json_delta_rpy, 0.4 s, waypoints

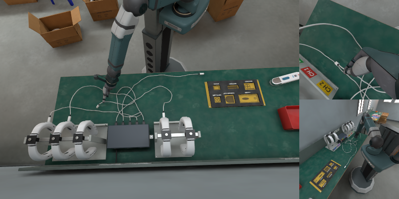R -85 -656 72, 20 -86 -47, -46 33 -82, 0, tips 15 40 125, 17 49 125, 6 45 63. Base. Camera 361 -732 989, -21 25 -94, 82 57 -3

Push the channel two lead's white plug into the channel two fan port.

{"arm": {"position": {"x": -6.5, "y": 9.7, "z": -2.4}, "rotation": {"roll": 0.1, "pitch": 0.1, "yaw": -0.7}, "thumb": {"thumb_x": 2.4, "thumb_y": 19.2, "thumb_z": -8.0}, "index": {"index_x": 2.9, "index_y": -16.4, "index_z": -7.6}, "middle": {"middle_x": 0.0, "middle_y": -0.5, "middle_z": 0.3}}}
